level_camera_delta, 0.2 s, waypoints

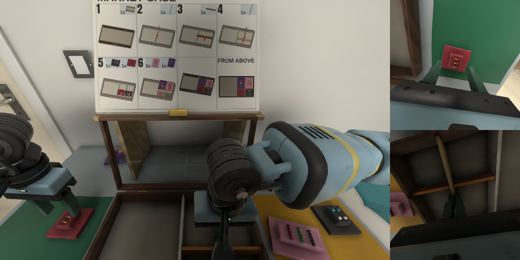R 55 375 155, 0 100 0, -100 0 -1, 5. L -322 344 190, -1 100 0, -100 -1 5, 60. Base. Head 0 32. Camera 414, 0 53 85, 100 0 0

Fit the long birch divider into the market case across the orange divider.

R500504499500500500495 L500500500500500500500 B500500500 E500500
